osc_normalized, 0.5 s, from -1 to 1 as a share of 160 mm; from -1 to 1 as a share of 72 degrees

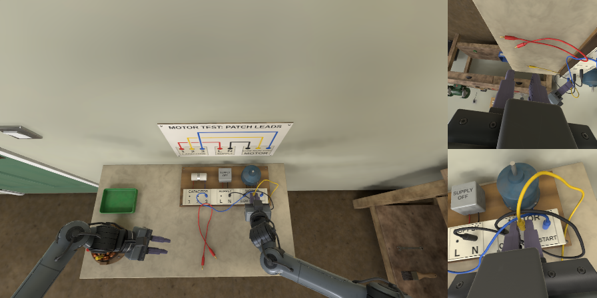R 346 -127 912, 71 1 -71, 1 -100 -1, 11. L 162 214 986, -14 -70 -70, 98 -20 1, 26. Base. Head 0 69. Camera 216 0 1806, 36 0 -93, 0 -100 0

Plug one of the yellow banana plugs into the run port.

[0.003, -0.018, -0.044, 0.000, 0.000, 0.000, 0.99, 0.000, 0.000, 0.000, 0.000, 0.000, 0.000, 0.45, 0.000, 0.000, 0.000, 0.000, 0.000]
